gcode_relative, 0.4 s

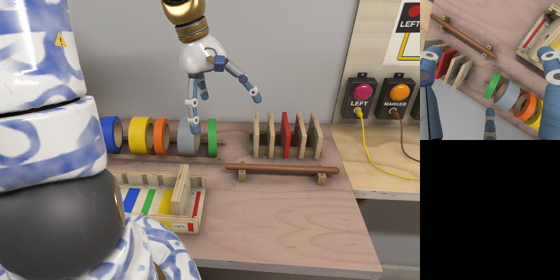R 458 -105 209, -1 -27 -96, 0 96 -27, 142, tips 0 -82 147, 71 41 147, -71 41 147. Base. Camera -113 -163 527, 81 11 -58, 11 -99 -4

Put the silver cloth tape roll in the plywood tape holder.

G91 G1 X73.6 Y40.3 Z-40.5 A-3.8 B0.4 C0.1 S142.1
